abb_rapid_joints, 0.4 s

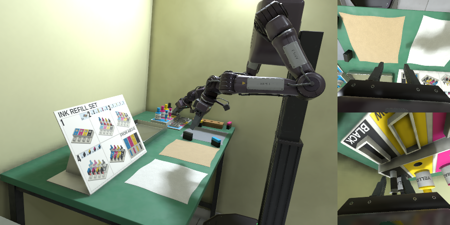R joints 9 6 0 60 18 -28 18, 586 -377 59, 60 -36 -71, 51 86 0, 40. L joints -39 14 10 127 -40 -62 39, 319 252 171, 34 -3 -94, 8 100 0, 55. Torso joints 945. Base. Camera 106 1344 499, 29 -93 -25, -94 -32 9
T_ROB_R: MoveAbsJ [8.7,6.2,-0.1,59.9,18.2,-28.0,17.7], vmax, fine, tool0;
T_ROB_R: g_MoveTo 40.3;
T_ROB_L: MoveAbsJ [-38.7,14.1,10.1,126.5,-40.2,-61.9,39.1], vmax, fine, tool0;
T_ROB_L: g_MoveTo 54.5;
Set_torso [944.9];
Set_base [0.0,0.0,0.0];

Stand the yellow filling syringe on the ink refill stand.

T_ROB_R: MoveAbsJ [4.9,6.0,-0.5,66.8,19.5,-30.9,16.7], vmax, fine, tool0;
T_ROB_L: MoveAbsJ [-38.8,14.2,10.1,126.6,-40.1,-61.9,39.0], vmax, fine, tool0;
Set_base [0.1,0.0,0.0];
